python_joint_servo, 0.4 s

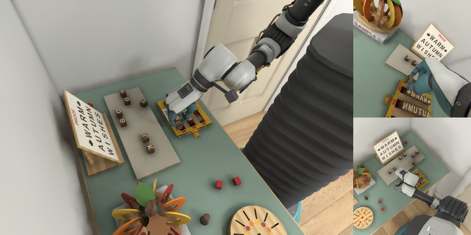R joints -12 15 112 -4 -66 30, 379 -330 74, 0 -1 -100, 92 -38 0, 6, tips 15 32 124, 15 62 126, 7 44 65, -10 41 57, -21 41 52. Torso joints 438. Base. Camera 707 -90 597, -50 -38 -78, -68 73 8
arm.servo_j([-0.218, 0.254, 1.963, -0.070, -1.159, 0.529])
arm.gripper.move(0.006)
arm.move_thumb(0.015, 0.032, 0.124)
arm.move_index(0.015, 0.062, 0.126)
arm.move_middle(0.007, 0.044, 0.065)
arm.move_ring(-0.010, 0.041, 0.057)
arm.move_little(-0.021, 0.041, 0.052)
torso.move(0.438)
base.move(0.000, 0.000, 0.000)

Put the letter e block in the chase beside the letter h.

arm.servo_j([-0.563, 0.390, 2.152, -0.062, -1.019, 0.680])
arm.gripper.move(0.000)
arm.move_thumb(0.016, 0.045, 0.120)
arm.move_index(0.017, 0.049, 0.122)
arm.move_middle(0.007, 0.045, 0.062)
arm.move_ring(-0.011, 0.042, 0.056)
arm.move_little(-0.021, 0.042, 0.051)
